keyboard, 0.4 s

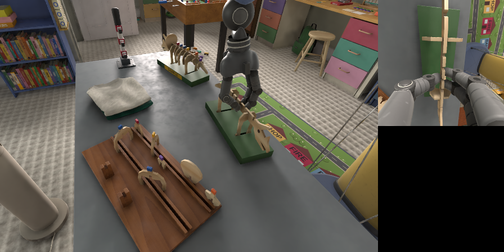R 171 388 533, 18 98 -9, 95 -15 28, 1, tips 0 -10 174, 15 12 178, -15 14 178. Camera 500, 1 67 74, 100 -2 0

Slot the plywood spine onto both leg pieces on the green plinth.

> f1 z8 thumb 0 -7 1 index 0 7 1 middle 0 6 1
